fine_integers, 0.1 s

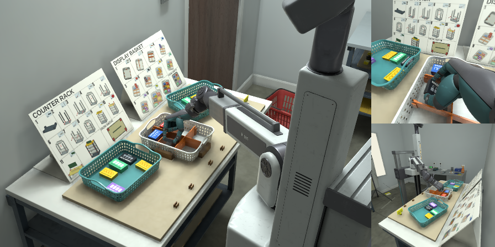R 649 -140 72, -15 53 -83, 98 15 -8, 15, tips 15 21 122, 16 71 123, 7 32 69, -8 28 64, -17 31 56. Base. Camera -341 934 1139, 53 -63 -56, -76 -65 1
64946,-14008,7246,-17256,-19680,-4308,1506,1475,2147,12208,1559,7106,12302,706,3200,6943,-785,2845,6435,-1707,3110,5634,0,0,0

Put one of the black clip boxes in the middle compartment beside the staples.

64971,-14093,6415,-17281,-19706,-4281,25,1675,3747,11808,1740,5489,12000,698,3207,7005,-799,2851,6304,-1663,3116,5698,0,1,0
